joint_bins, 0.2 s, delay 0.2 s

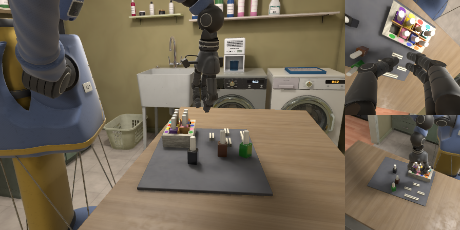R joints -26 132 34 118 -65 39 46, 625 -352 134, -5 14 -99, -22 96 15, 17, tips 0 -21 176, 15 19 178, -15 19 178. Torso joints 487. Base. Camera 506 -1176 348, 1 96 -29, 100 -2 -3

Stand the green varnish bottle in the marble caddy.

125 127 121 111 126 125 135 29 128 128 128 128 128 128 128 128 128 128 128 128 128
